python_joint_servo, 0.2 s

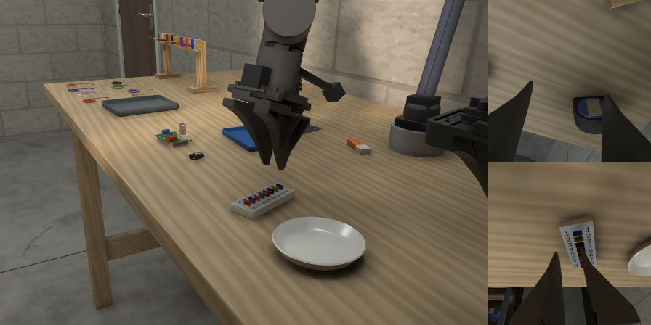R joints 43 22 93 50 101 35, 355 -35 53, 32 4 -95, -11 99 0, 23. L joints 1 27 73 82 89 -2, 398 293 116, -4 -2 -100, 5 100 -2, 75. Camera 772 351 260, -64 -69 -35, -74 68 2
right.servo_j([0.751, 0.387, 1.622, 0.869, 1.762, 0.612])
right.gripper.move(0.023)
left.servo_j([0.014, 0.469, 1.269, 1.438, 1.548, -0.039])
left.gripper.move(0.075)

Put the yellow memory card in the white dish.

right.servo_j([0.752, 0.387, 1.622, 0.864, 1.766, 0.613])
